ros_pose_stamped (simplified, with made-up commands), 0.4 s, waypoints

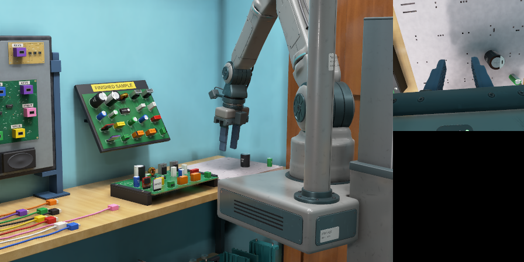R 556 -102 74, 13 3 -99, 24 -97 0, 41. Base. Camera -937 1014 407, 82 -55 -15, -56 -83 0
pose: {position: {x: 0.5559, y: -0.1025, z: 0.0743}, orientation: {x: -0.990, y: -0.123, z: -0.065, w: 0.009}}
gripper: {position: 0.0410}
base: {forward: 0.0000, left: 0.0000, turn_left: 0.000}

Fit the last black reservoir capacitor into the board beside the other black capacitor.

pose: {position: {x: 0.5602, y: -0.1710, z: 0.0645}, orientation: {x: -0.990, y: -0.123, z: -0.065, w: 0.009}}
base: {forward: 0.0002, left: 0.0000, turn_left: 0.000}
